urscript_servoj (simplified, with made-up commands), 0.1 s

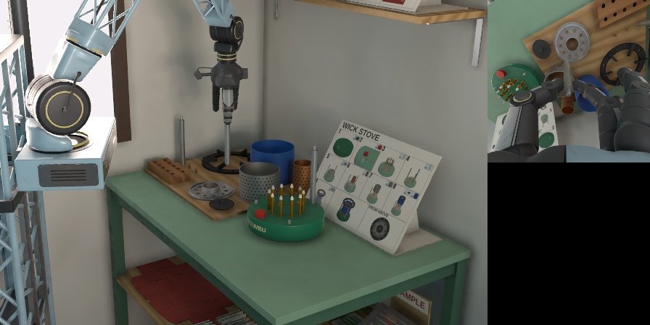R joints -24 30 26 110 -16 41 -33, 502 440 1082, 1 5 -100, -2 100 5, 12, tips 0 -20 175, 30 95 176, 0 15 178, -30 101 174. Torso joints 609. Base. Camera 386 -1726 1717, 7 94 -34, 100 -8 1
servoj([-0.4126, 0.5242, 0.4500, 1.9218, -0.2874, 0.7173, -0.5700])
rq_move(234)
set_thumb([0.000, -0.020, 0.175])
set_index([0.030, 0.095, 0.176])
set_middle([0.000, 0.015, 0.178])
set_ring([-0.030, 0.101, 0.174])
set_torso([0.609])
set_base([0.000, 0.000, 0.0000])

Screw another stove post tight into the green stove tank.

servoj([-0.2801, 0.5119, 0.5078, 1.9418, -0.2977, 0.7448, -0.8144])
rq_move(254)
set_thumb([0.000, -0.010, 0.171])
set_middle([0.000, -0.001, 0.171])
set_base([0.000, 0.000, -0.0002])
